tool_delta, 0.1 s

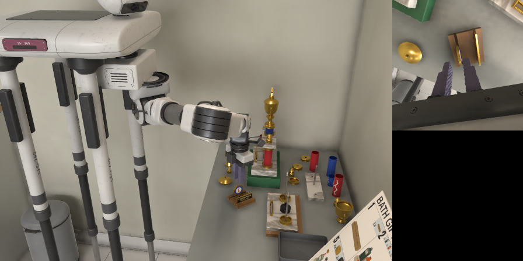R 139 763 1165, 0 100 0, 49 0 -87, 20. Base. Camera 856, -1 44 90, 100 3 0

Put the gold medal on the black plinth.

R499501509500500500500 B500500500
